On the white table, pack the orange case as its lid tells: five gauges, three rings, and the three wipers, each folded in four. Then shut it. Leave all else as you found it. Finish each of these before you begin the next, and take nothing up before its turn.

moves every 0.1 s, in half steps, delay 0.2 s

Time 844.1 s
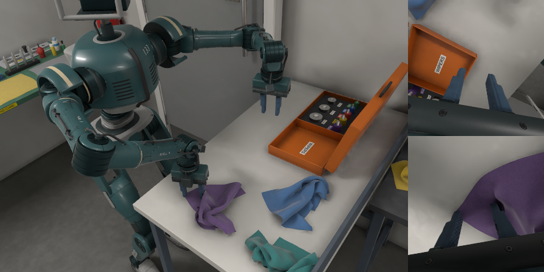C538 R470721449499600500598501481043e424629401 L538671492500600501409500541035e530636564

R500506500500500500490
R500506500500500500490
R499506498500500500490
R499508498500500500490
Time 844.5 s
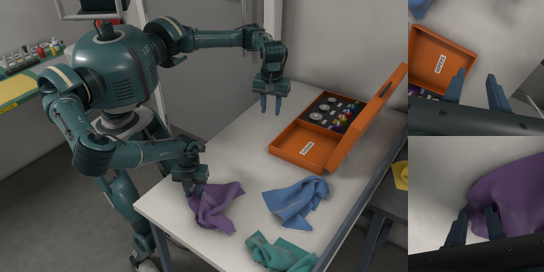C538 R470721449499600500598501481024e424629402 L538671492500600501409500541035e530636564

R499506498500500500491
R500506500500500500495
hold
hold
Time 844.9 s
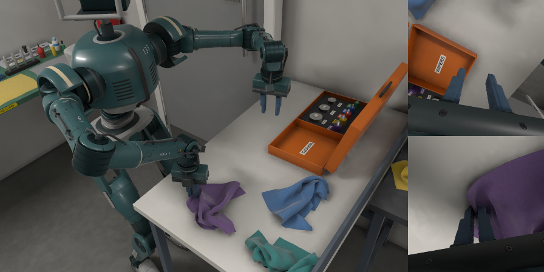C538 R470721449499600500598501481005e424630401 L538671492500600501409500541035e530636564

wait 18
R499508498
hold
R499506498
hold
hold
hold
hold
hold
hold
hold
hold
hold
hold
hold
hold
R500508500
hold
R499506498
hold
hold
hold
hold
hold
hold
hold
hold
hold
R499508498
hold
hold
R499506498
hold
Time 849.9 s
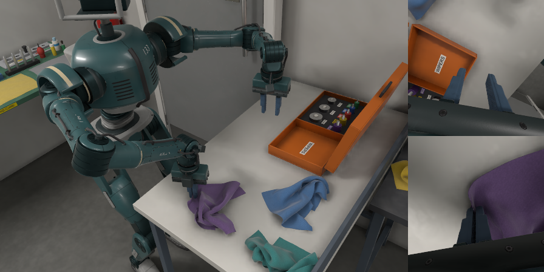C538 R470721449500600500598501481003e424630401 L538671492500600501409500541035e530636564

hold
R497494502 L493500492500506500500
R495480503 L485502486500512500500e502488495
R493462504 L478504481500516500500e502482492
R490454506 L472502479500520500500e502492483
R482454505500504500500 L470504476500522500500e502500478
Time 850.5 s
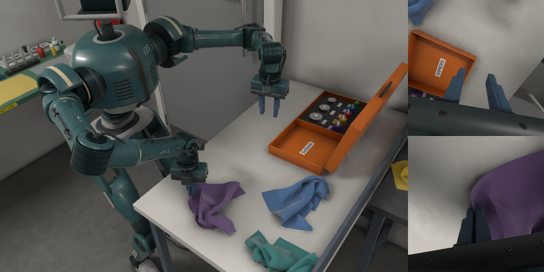C538 R469718449500600500598501481003e424628401 L536671490500600501411500546035e530635563

R475458505500508500500 L469504474500522500500
R464464502498514501500 L470504476500522500500
R460470502500518500500 L470502476498522501500
R457476501500520500500 L472504475498522501500
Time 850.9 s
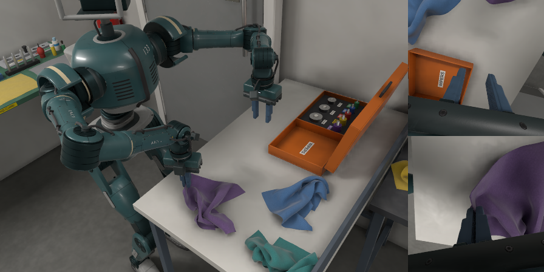C538 R464709450500600500597500477003e420622399 L530672484500600501420500560035e531634558

R454478501500520500500 L472504475500522500500
R454478501500518500500 L472504475500522500500
R454478501500518500500 L470504476500522500500
R454478501498518501500 L470504476500522500500
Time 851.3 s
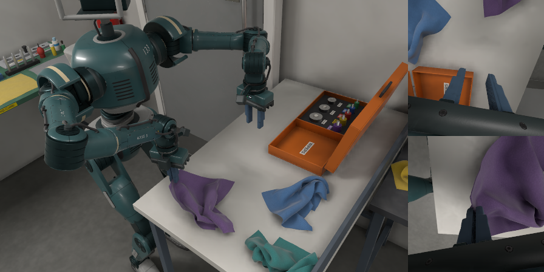C538 R453702450500600500592500461003e411618395 L522673478500600500433500574035e531635551

R456478500498518501500e470482492 L473504476500520500500
R466482501500514500500e473484492 L478502481500516500500
R478490501501510502500e484492495 L486502487500510500500
R489496501 L494502494
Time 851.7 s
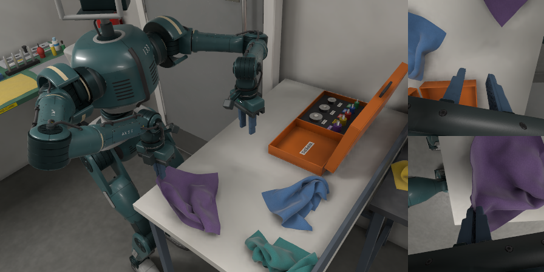C538 R445698450500600499587499450003e406615394 L517674473501600500444500583035e530635546

L499500498498502501500
R500500500500500500500 L500500500
hold
L498502501500500500513
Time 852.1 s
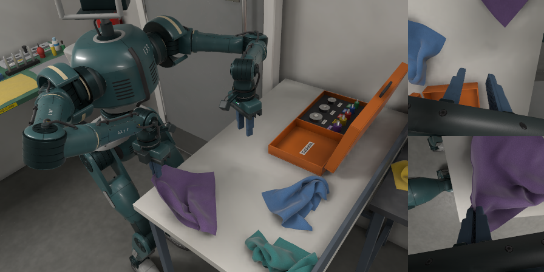C538 R443697451500600499585500448003e404614393 L516674472500600500447500585035e530635544

L493508499500508500500
L486514499500516500500
L476520498500524500500
L470526496500530500500
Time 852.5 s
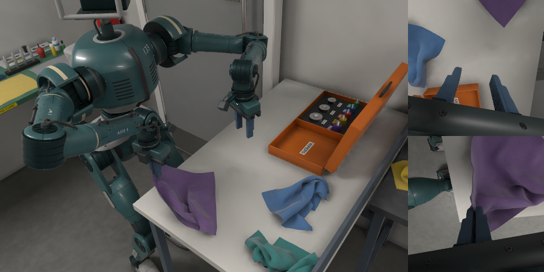C538 R443697451500600499585500448003e404614393 L515675472500600500450500587048e530636545

L469530497501532502500
L469528497501532502500
L470528496500532500500
L470528496500532500500
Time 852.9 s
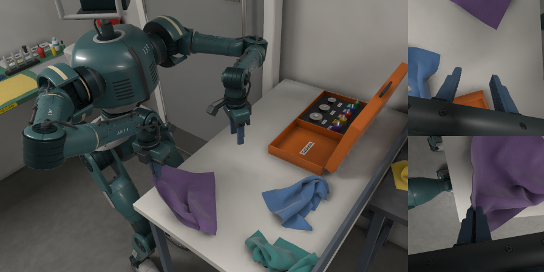C538 R443697450500600499585500448003e404614393 L508681472500600500471500596048e529638543

L470528496500532500500
L471528498500532500500
L469528499500532500500
L469528497500532500500
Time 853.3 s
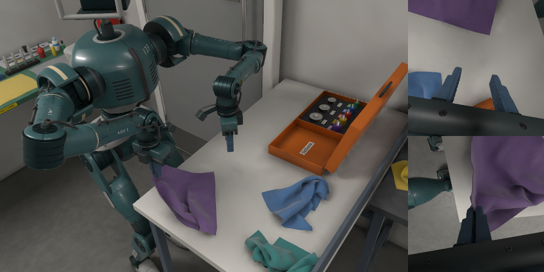C538 R443697450500600499585500448003e404614393 L502687471500600500495500600048e528642541

L470528496500532500500e496504484
L470528496500532500500
L469526497500532500500
L469526497500532500500
